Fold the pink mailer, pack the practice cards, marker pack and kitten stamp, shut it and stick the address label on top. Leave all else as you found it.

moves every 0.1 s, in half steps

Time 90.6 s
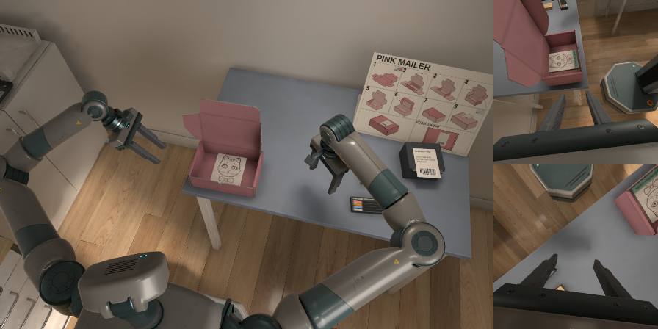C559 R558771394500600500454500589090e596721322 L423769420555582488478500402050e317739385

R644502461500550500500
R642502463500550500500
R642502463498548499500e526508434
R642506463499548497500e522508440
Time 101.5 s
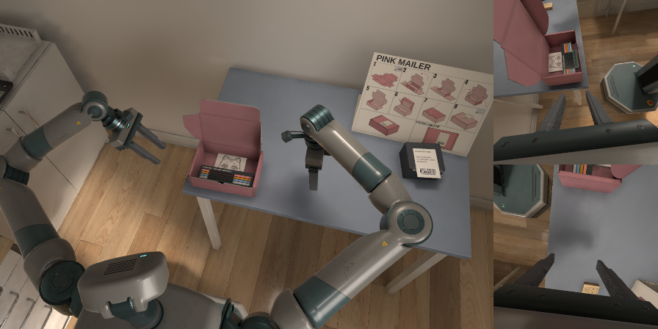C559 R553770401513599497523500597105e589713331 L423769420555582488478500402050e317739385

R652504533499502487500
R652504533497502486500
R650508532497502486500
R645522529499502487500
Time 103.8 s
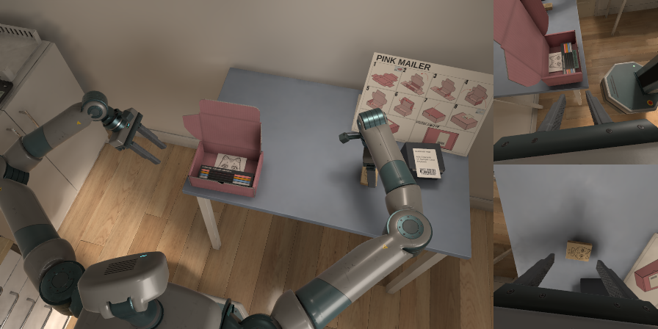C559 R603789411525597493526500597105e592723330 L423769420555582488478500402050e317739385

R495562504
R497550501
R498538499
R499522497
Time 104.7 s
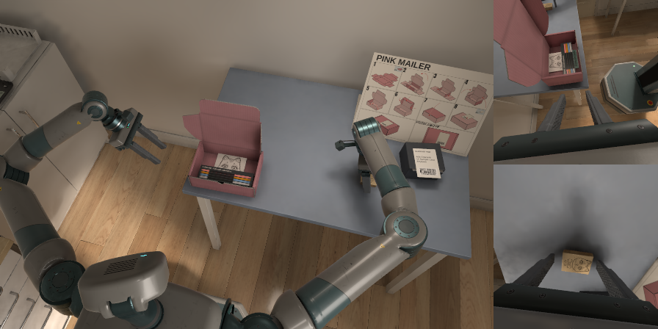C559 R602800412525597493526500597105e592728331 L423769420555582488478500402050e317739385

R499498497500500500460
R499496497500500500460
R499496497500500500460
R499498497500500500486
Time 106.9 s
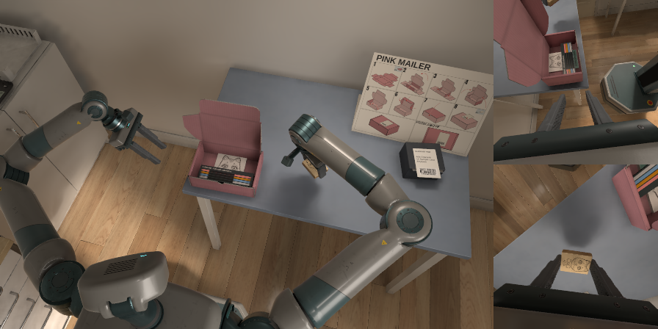C559 R547772407522596515442500582069e588713333 L423769420555582488478500402050e317739385

R349506491499440502500
R350506496499438502500
R351506506499438502500e443496566
R351506514499438502500e437496569
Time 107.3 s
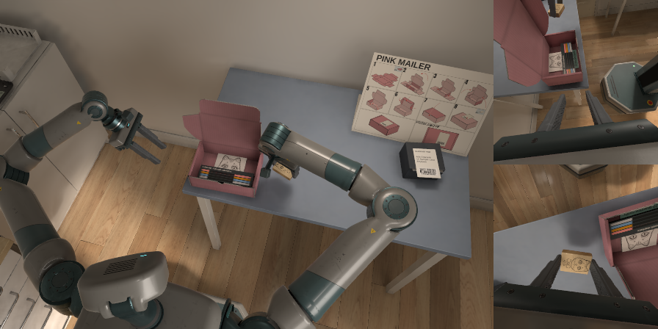C559 R523773407516596521418501558069e581712342 L423769420555582488478500402050e317739385

R353506522499440502500e430498572
R354508527501440503500e425504573
R356508536502450501500
R362510545502466501500
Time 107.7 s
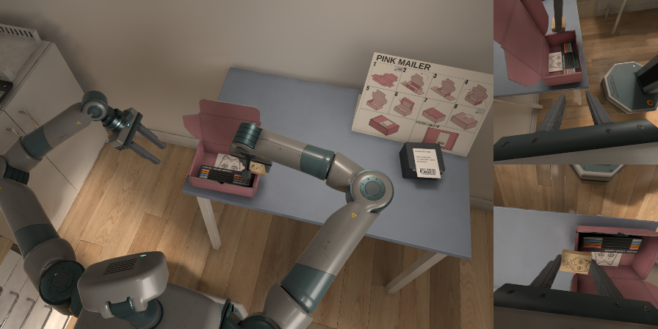C559 R500775411508597524404501528069e569711354 L422769420555582488478500402050e317739385

R371512560502482501500
R385514579
R412512574
R446506551
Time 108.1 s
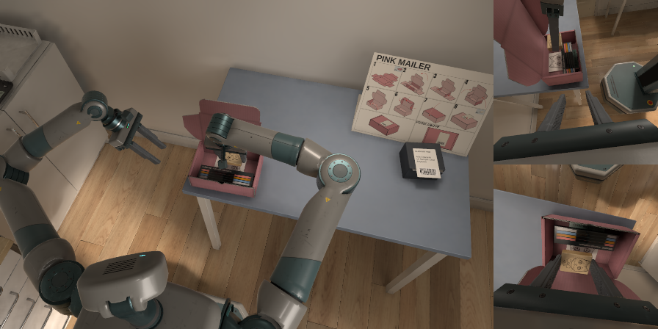C559 R480777422506597524402501521069e552713366 L422769420555582488478500402050e317739385

R478502524
hold
hold
hold
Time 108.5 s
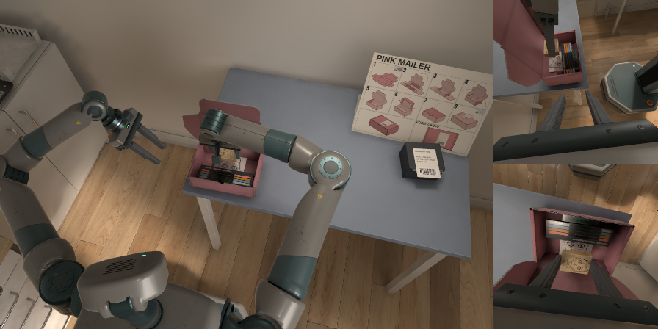C559 R477778426505597525402500521069e548714367 L423769420555582488478500402050e317739385

hold
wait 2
R504498498
hold
hold
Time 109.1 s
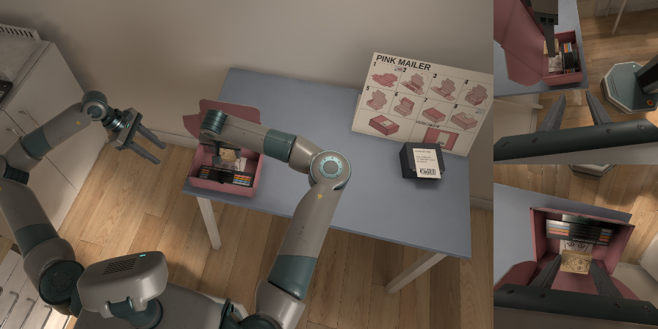C559 R478778426506597525402500521069e548714367 L422769420555582488478500402050e317739385

hold
R503528502500502500500
R506560509
R506582509
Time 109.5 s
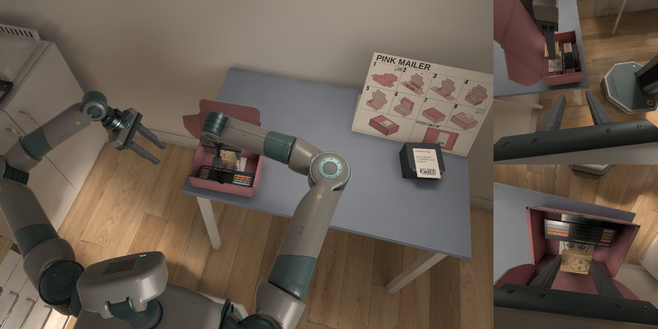C559 R478781426506597525402500521069e548716368 L422769420555582488478500402050e317739385

R506584509
R502572504
R502556501
R501534498
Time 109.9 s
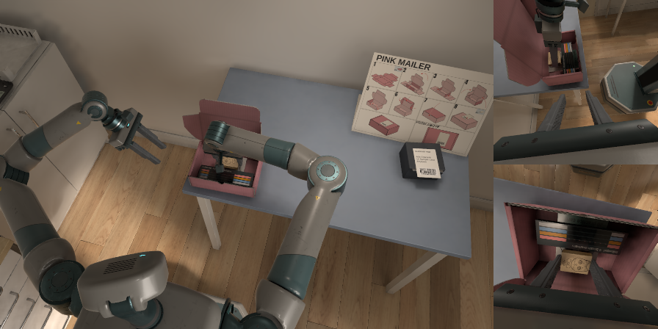C559 R478795428506597525402500522069e549723369 L422769420555582488478500402050e317739385

R501516498500500500513
hold
hold
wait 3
R499456487
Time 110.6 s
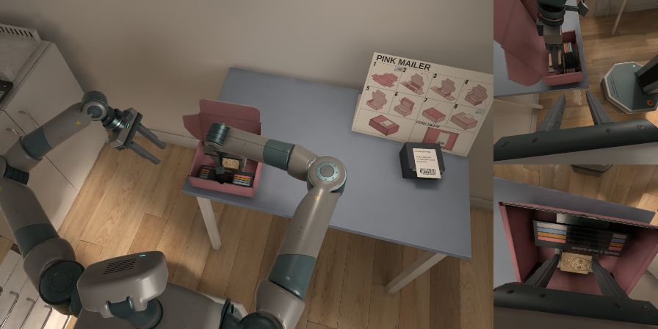C559 R478796428506597525402500522082e549725369 L422769420555582488478500402050e317739385

R496414473502500501493
R490382456e505426484
R490380439498504503500
R493398429489518517500
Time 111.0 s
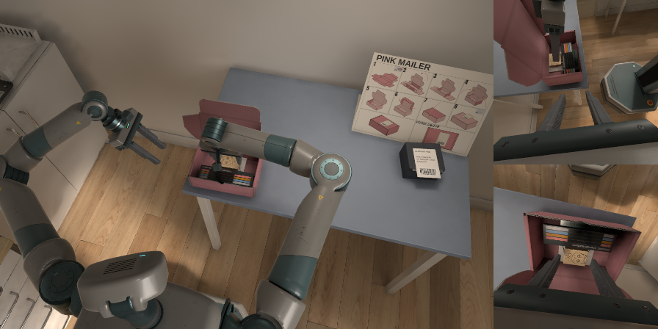C559 R477781422505597526402500522075e550715367 L422769420555582488478500402050e317739385

R504420427479534532500
R524444432472548544500
R544462438469554549500 L505494503499500497500
R561474449467556552500 L514472533496500483500
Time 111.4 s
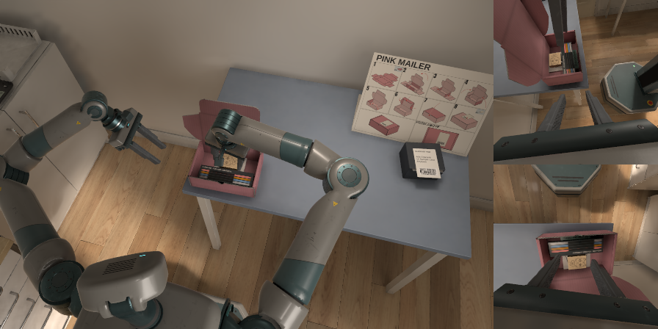C559 R479771412490599514411485543075e560713361 L423769420556582487478500402050e317739385

R570482457467556552500 L524444566493500470500
R575486465467556552500 L534424595490500456500e537510528
R574488469467554552500 L539416606489500450500e548514536
R576488470467554552500 L550416608489498450500
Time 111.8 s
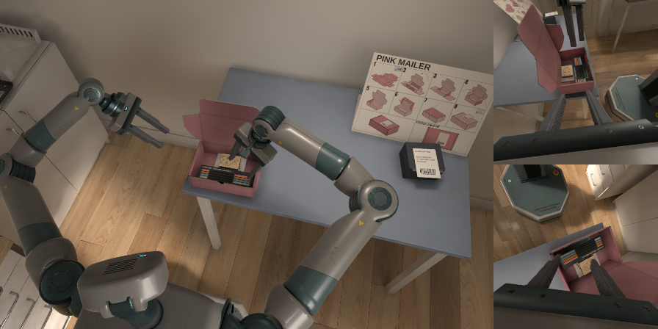C559 R491768406465594503436473572075e577722349 L427759433571569483477500403050e321741389

R577488473468554550500 L563426602491498451500
R578486474468556550500e580552402 L586460577494498465500
R577486476468556550500 L606498546
R578484479468556553500 L620532513
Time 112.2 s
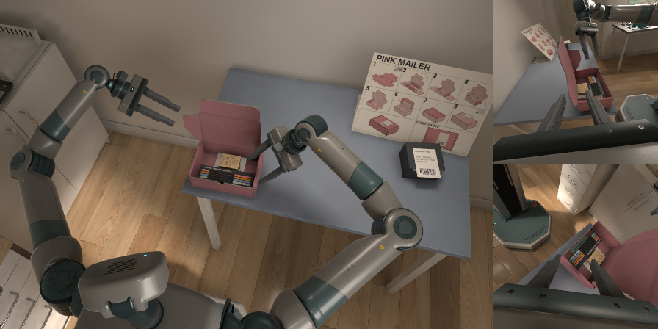C559 R503767402441581502469475592075e591731333 L439751447583552481478500403050e333745396

R579482484468554553500 L624552489e565532528
R581482495469554552500 L622564476e559530523
R579480510469554549500 L612566470501500498460
R575478539473546542500 L578550467501500498460
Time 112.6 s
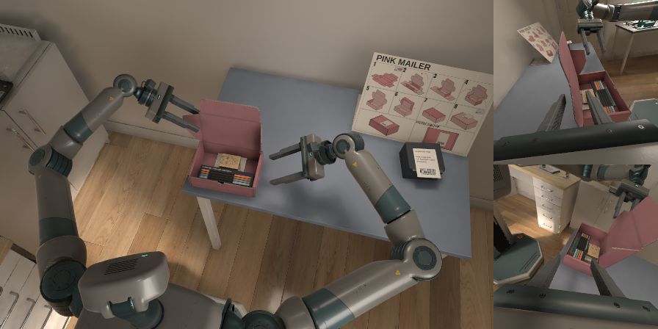C559 R516764401422562511504488599075e600738316 L458760445584551481478500403038e343750401

R567476567477538535500 L540526467501500498461
R547476597488524523500 L509508475
R521484616 L498508484
R478504612
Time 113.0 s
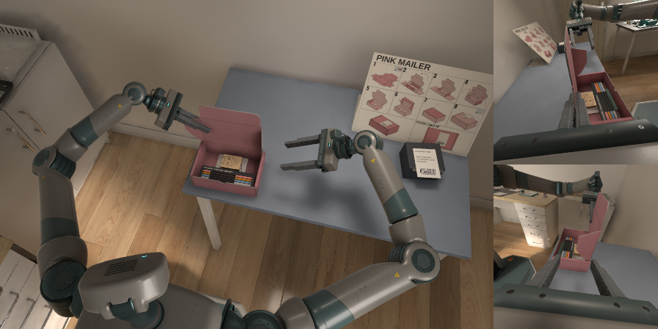C559 R525760414415550519521500598075e599741319 L464763441584551482478501402002e343751401

R442520594e447508597 L497508493497500501500
R441522559e461504568
R459514531
hold
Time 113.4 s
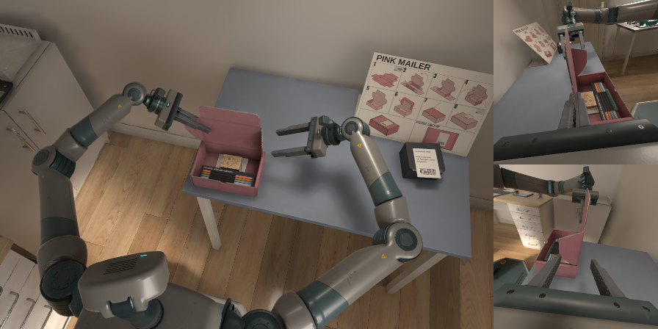C559 R517763426415550519522500598075e592742331 L464763441584551482478501402002e343751401

hold
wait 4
R498498499
hold
hold
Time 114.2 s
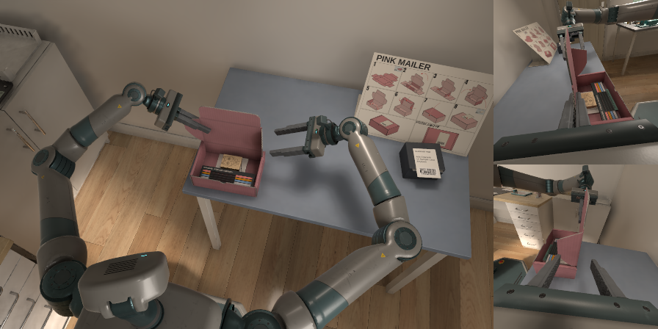C559 R517764427416550519522500598075e592742331 L464763441584551482478502402002e343751400

R490498501
R479498503500498500500
R458498506
R437498509
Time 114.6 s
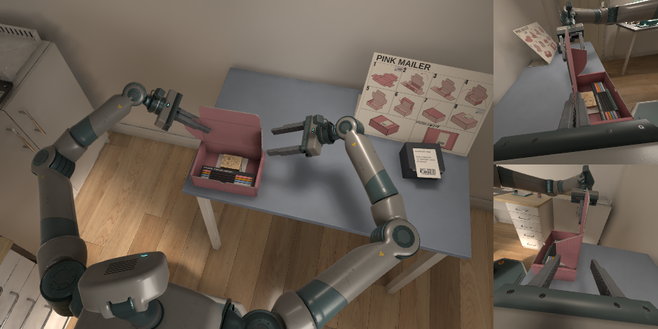C559 R513764427415550519521500598075e591742332 L464763441584551482478502402002e343751400

R422498514
R418498516500500500480
R430498512
R447498509500500500460
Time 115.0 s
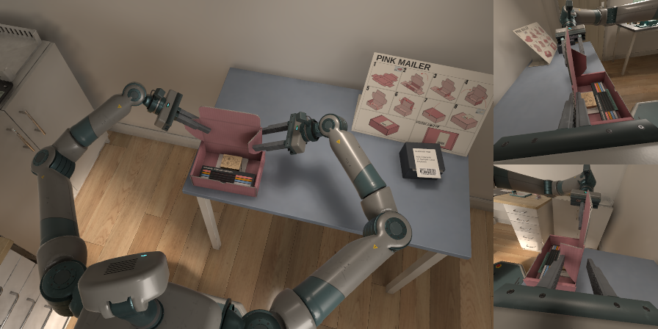C559 R501764430415550518521500598041e587742338 L463763441584550482478502402002e343751401

R469498508
R484498511 L499508494
hold
hold
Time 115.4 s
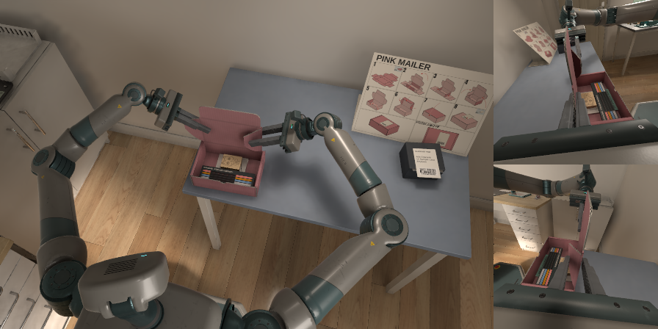C559 R498764431415550518521500598030e586742340 L463763441584551482478501402002e343751401

hold
R498498499500502500483
hold
hold
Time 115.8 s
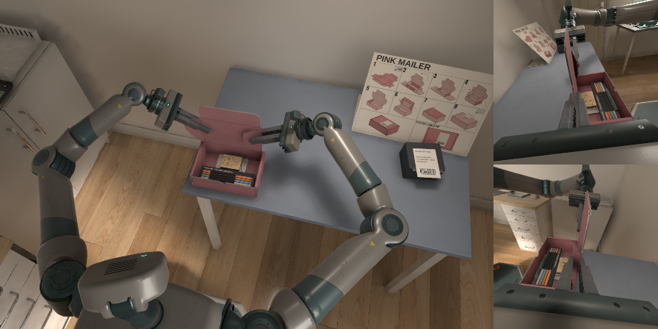C559 R498764431416550519522500598014e586742340 L464763441584551482478501402002e343751401

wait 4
R503498492
R511498486500498500540
R532498476500500500540
R555496469500500500540
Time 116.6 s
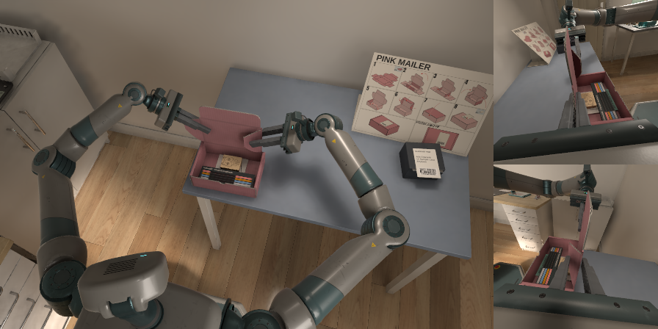C559 R500763430415550518521500598044e587742338 L464763440584550481478501403002e344751401

R580478471499500494516e526478467
R596458481497500491500
R592432509497500486500
R572414539495500485500
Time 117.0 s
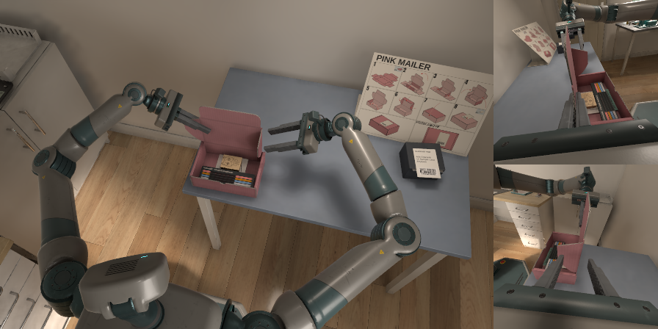C559 R512760426417553518522500598060e591738333 L464763440584551481478501403002e344752401

R537404564496500483500
R502402575496500483460
R460408567496500483460
R423418553496500483460
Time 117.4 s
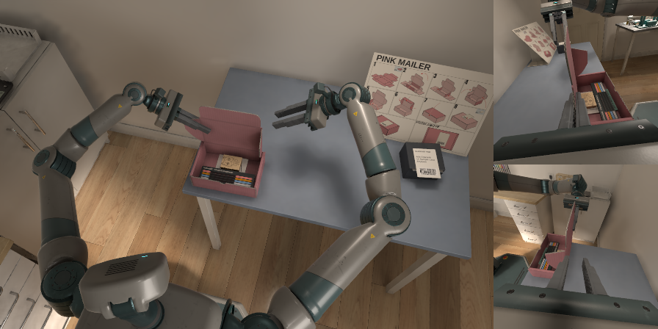C559 R517744437422560517521500598020e581726345 L464763441584551481478501402002e344752401

R394438536497500482480e423430565
R377454525497500482500e427438555
R369472516498500484500e431446548
R365484511498500484500e429456547
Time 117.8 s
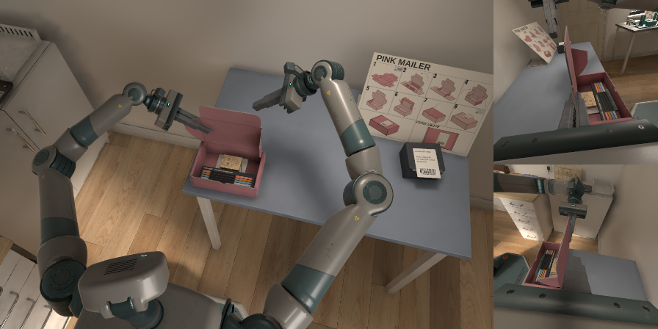C559 R499735442428568515521500598000e569715354 L464763440584551481478501403002e344751401

R364490508498502484500
R369492501496500483500
R400496478496500481500
R435500456495500475530
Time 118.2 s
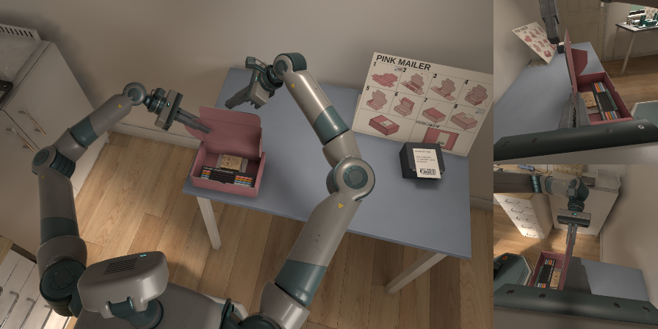C559 R478734443435575514521500598000e558708360 L464763441584550481478501402002e344751401

R469514452494500472500
R488526464495500471540
R493542477494500472521
R498554489493500474500
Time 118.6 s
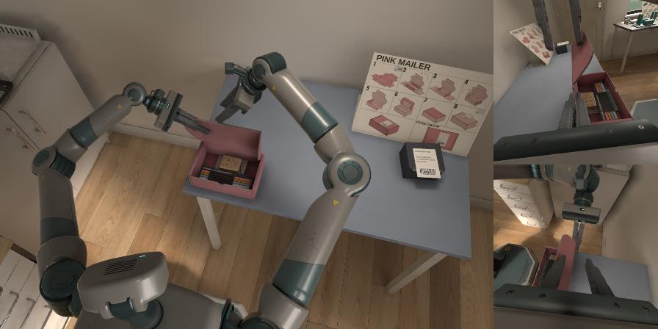C559 R475737437448584512521499598050e555702360 L463763440584550480476502403003e344751401

R498562489493500477500
R497560486494500480488
R496554483
R499544487
